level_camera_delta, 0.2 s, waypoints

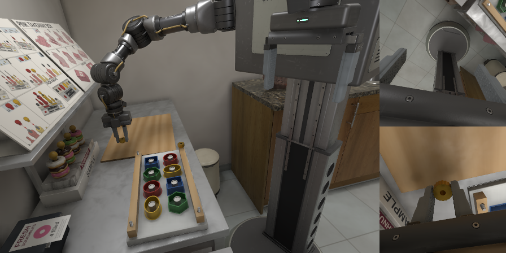R -333 416 780, 0 100 0, 99 0 13, 27. L 185 110 351, 0 100 0, -61 0 79, 110. Base. Camera 506, -4 44 90, 100 8 0

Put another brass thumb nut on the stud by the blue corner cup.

R512498489500464500496 L499500499 B500500500
